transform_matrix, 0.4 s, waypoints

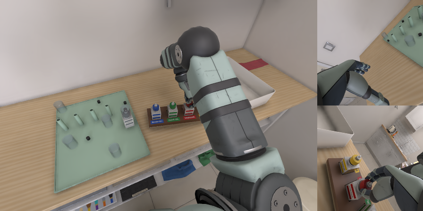R 427 -410 101, 0 0 -100, -100 -3 0, 21, tips 14 23 104, 21 56 105, 5 56 105, -8 36 47. L 457 326 204, 0 0 -100, -100 0 0, 81, tips 13 10 103, 18 -89 104, 3 -89 105, -11 -90 102. Base. Head -33 48. Camera 120 -43 598, 55 -36 -75, -54 -84 0
right matrix: 0.030 -1.000 0.002 0.427 -1.000 -0.030 0.002 -0.410 -0.002 -0.003 -1.000 0.101; gripper: 0.021; thumb: 0.014 0.023 0.104; index: 0.021 0.056 0.105; middle: 0.005 0.056 0.105; ring: -0.008 0.036 0.047
left matrix: 0.000 -1.000 -0.002 0.457 -1.000 0.000 0.000 0.326 0.000 0.002 -1.000 0.204; gripper: 0.081; thumb: 0.013 0.010 0.103; index: 0.018 -0.089 0.104; middle: 0.003 -0.089 0.105; ring: -0.011 -0.090 0.102
base: 0.000 0.000 0.000
head: -0.574 0.845

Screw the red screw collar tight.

right matrix: 0.171 -0.985 0.001 0.426 -0.985 -0.171 0.003 -0.411 -0.003 -0.002 -1.000 0.100; gripper: 0.024; thumb: 0.014 0.022 0.104; index: 0.021 0.057 0.105; middle: 0.005 0.058 0.105; ring: -0.008 0.035 0.047
left matrix: 0.000 -1.000 -0.002 0.457 -1.000 0.000 -0.001 0.326 0.001 0.002 -1.000 0.204
